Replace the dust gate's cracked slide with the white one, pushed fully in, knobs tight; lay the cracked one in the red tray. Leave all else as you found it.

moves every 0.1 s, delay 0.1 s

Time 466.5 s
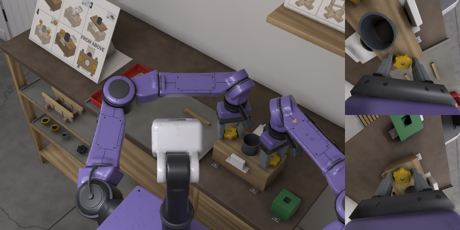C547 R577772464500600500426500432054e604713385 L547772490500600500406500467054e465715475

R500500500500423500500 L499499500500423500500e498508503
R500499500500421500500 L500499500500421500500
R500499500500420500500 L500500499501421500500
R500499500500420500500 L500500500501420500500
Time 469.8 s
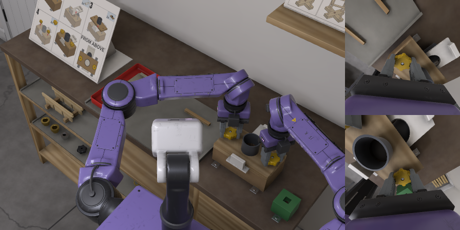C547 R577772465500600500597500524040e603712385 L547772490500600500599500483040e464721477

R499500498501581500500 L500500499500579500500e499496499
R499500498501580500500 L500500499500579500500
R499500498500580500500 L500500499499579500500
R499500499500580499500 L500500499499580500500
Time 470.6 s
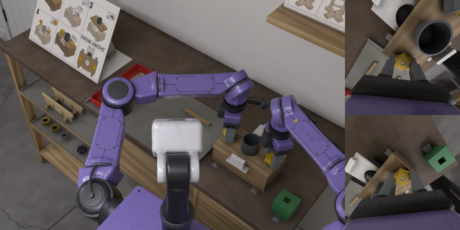C547 R577772464499600500514500401040e604713385 L547772490500600500473501404040e464717476

R499500499500580499500e500500500 L500500500499579500500
R499500499500580499500 L500500500499579500500
R499500499500579499500 L500500500499578500500
R499500500500562499500 L500500500500561501500
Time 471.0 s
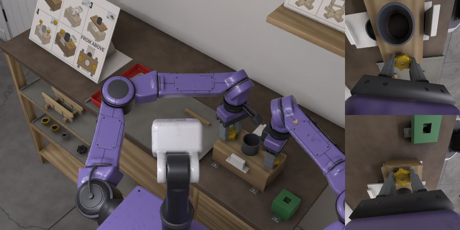C547 R577772464499600500436500423040e604714385 L547772490501600500410500456040e464715475

R499500500500539500500 L500500500500538501500
hold
hold
hold
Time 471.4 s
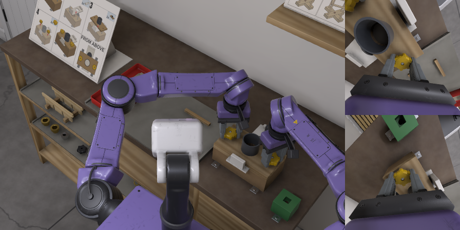C547 R577772464500600500409500458040e605714385 L547772490500600500400500497040e464714475

hold
R499500500500500500514 L500500500500500501514
hold
hold
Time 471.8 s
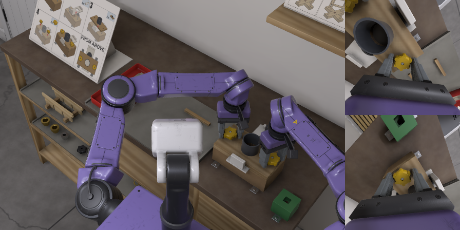C547 R577772464500600500409500458054e605714385 L547772490500600500400500498054e464714475

hold
R500500500500499500500 L499500500500499500500
R500500500500481499500 L499500500500481500500
R500500500500459499500 L500500500500458500500
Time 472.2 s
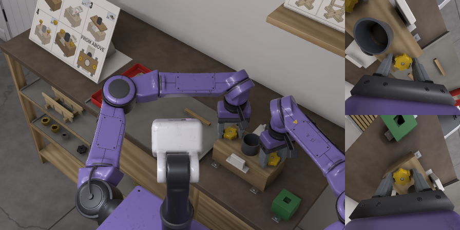C547 R577772464500600500409500458054e605714385 L547772490500600500400500497054e465714475

R500500500500438500500 L500500500500438500500e499507503
R500500500499427500500 L500500500500427500500
R500500500499422500500 L500500500500423500500
R500500500500421500500 L500499500500421500500
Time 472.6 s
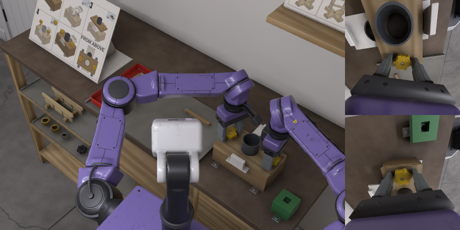C547 R577772464500600500459500409054e604713385 L547772490500600500426500433054e464716476

R500499500500421500500 L500500499500420500500
R500499499500421500500 L500500499501420500500
R500499499500420500500 L500500499501421500500
R500500500500420500500 L500500500501421500500
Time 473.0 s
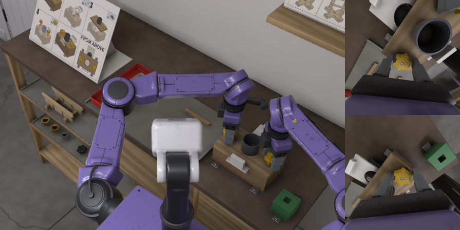C547 R577772464500600500540500408054e604712385 L547772490500600500501500400054e464717476

R500500500500420500500 L500500500500421500500
R500500500500421500500 L500500500500420500500
R500500500500421500500 L500500500500420500500
R500500500500421500500 L500499500500420500500e501510503
